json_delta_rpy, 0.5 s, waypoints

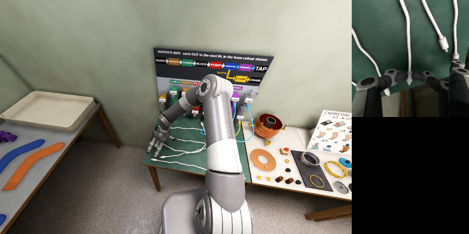R 581 178 807, 2 20 -98, -77 63 11, 6, tips 0 -18 156, 30 107 171, 0 12 159, -30 104 172. Base. Head -8 48. Camera 18 146 1712, 66 -9 -74, -14 -99 0

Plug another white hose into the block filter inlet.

{"arm": {"position": {"x": 0.6, "y": -0.1, "z": 3.6}, "rotation": {"roll": -0.1, "pitch": -0.1, "yaw": 0.0}, "grip": 0.00, "thumb": {"thumb_x": 0.0, "thumb_y": 7.4, "thumb_z": -3.4}, "index": {"index_x": 0.0, "index_y": 2.0, "index_z": -1.7}, "middle": {"middle_x": 0.0, "middle_y": -13.0, "middle_z": -6.9}, "ring": {"ring_x": 0.0, "ring_y": -2.7, "ring_z": 0.6}}, "base": {"forward": 0.1, "left": 0.0, "turn_left": 0.0}}
